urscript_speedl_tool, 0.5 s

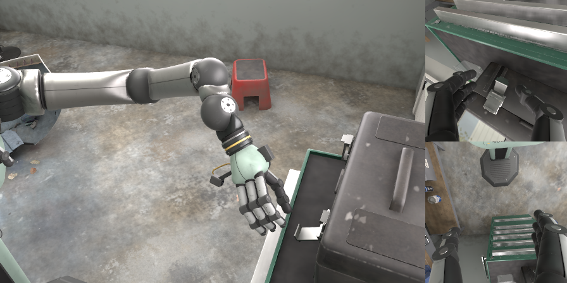R -427 457 441, 0 100 0, 37 0 93, 126, tips 0 -75 145, 23 74 147, 0 74 147, -23 74 147. L 90 641 506, 45 64 -62, 47 42 78, 69, tips 0 44 145, 23 -43 147, 0 -43 147, -23 -43 147. Camera 748, -4 66 75, 100 6 0

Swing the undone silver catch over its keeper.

speedl(in_tool([0.000, 0.000, 0.000, 0.00, 0.00, 0.00]), a=5) # right
rq_move(0) # right
set_thumb([0.000, 0.000, 0.000]) # right
set_index([0.000, 0.000, 0.000]) # right
set_middle([0.000, 0.000, 0.000]) # right
set_ring([0.000, 0.000, 0.000]) # right
speedl(in_tool([-0.043, -0.003, 0.078, 0.52, -0.09, -0.39]), a=5) # left
rq_move(113) # left
set_thumb([0.000, 0.000, 0.000]) # left
set_index([0.000, 0.000, 0.000]) # left
set_middle([0.000, 0.000, 0.000]) # left
set_ring([0.000, 0.000, 0.000]) # left
